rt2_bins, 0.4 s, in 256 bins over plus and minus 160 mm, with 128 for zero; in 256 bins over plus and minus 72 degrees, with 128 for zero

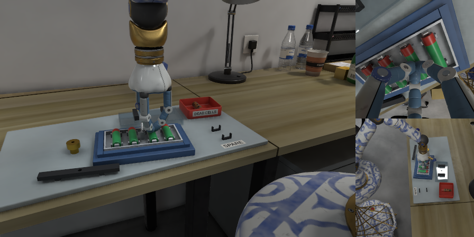R 540 -1 65, 1 0 -100, -100 -9 -1, 0, tips 0 -5 146, 5 4 146, -5 3 146. Base. Camera 92 300 326, 69 -59 -41, -64 -76 1

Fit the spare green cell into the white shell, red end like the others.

0 128 128 123 128 128 128 174 128 130 126 126 126 124 130 127 124 128 128 128
